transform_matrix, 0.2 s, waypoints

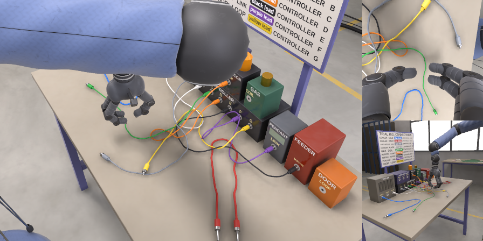R 593 -264 85, 6 7 -100, -88 47 -2, 25, tips 0 -25 159, 15 22 160, -15 23 160. Base. Camera 93 -925 874, 53 47 -70, 66 -75 0
matrix: -0.462 -0.885 0.056 0.593 -0.882 0.466 0.074 -0.264 -0.092 -0.015 -0.996 0.085; gripper: 0.025; thumb: 0.000 -0.025 0.159; index: 0.015 0.022 0.160; middle: -0.015 0.023 0.160
base: 0.000 0.000 0.000

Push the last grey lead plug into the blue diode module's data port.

matrix: -0.219 -0.975 0.029 0.532 -0.972 0.221 0.081 -0.275 -0.086 -0.010 -0.996 0.083; thumb: 0.000 -0.024 0.159
base: 0.000 0.000 -0.001
